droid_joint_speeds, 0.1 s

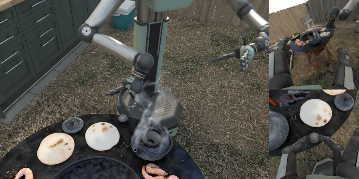R joints 10 53 -50 112 67 -98 137, 449 -442 98, 25 -54 -80, -89 -46 4, 20, tips 0 -20 144, 23 103 129, 0 18 146, -23 103 129. L joints 28 44 -36 97 -48 30 103, 535 58 274, 13 -98 -13, -92 -7 -39, 126, tips 0 76 145, 23 -74 147, 0 -74 147, -23 -74 147. Torso joints 742. Camera 1124 -741 850, -67 35 -66, 43 90 4

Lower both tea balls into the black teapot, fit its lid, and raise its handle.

[-0.05, -0.06, 0.06, -0.06, 0.04, 0.06, -0.07, 0.84, 0.000, 0.000, 0.000, 0.000, 0.000, 0.000, 0.000, 0.000, 0.000, 0.000, 0.000, 0.000, 0.00, 0.00, 0.00, 0.00, 0.00, 0.00, 0.00, 0.00, 0.000, 0.000, 0.000, 0.000, 0.000, 0.000, 0.000, 0.000, 0.000, 0.000, 0.000, 0.000, 0.000]
